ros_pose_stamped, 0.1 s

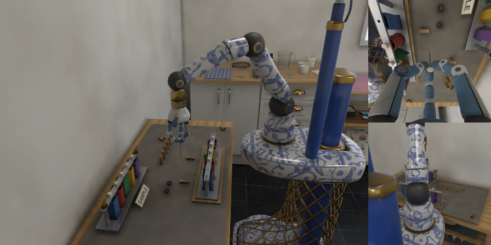R 488 235 1080, 1 0 -100, 87 -50 1, 9, tips 0 -11 147, 12 7 146, -12 6 147. Base. Camera 271 1263 1681, 17 -88 -45, -98 -17 -4
pose: {position: {x: 0.4884, y: 0.2355, z: 1.0804}, orientation: {x: 0.866, y: 0.499, z: 0.003, w: 0.003}}
gripper: {position: 0.0093}
thumb: {thumb_x: 0.0000, thumb_y: -0.0110, thumb_z: 0.1465}
index: {index_x: 0.0119, index_y: 0.0067, index_z: 0.1462}
middle: {middle_x: -0.0117, middle_y: 0.0064, middle_z: 0.1467}
base: {forward: 0.0000, left: 0.0000, turn_left: 0.000}

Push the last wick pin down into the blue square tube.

pose: {position: {x: 0.4452, y: 0.2645, z: 1.0932}, orientation: {x: 0.867, y: 0.499, z: 0.000, w: 0.001}}
gripper: {position: 0.0000}
thumb: {thumb_x: 0.0000, thumb_y: 0.0019, thumb_z: 0.1396}
index: {index_x: -0.0041, index_y: -0.0023, index_z: 0.1362}
middle: {middle_x: 0.0052, middle_y: -0.0025, middle_z: 0.1358}
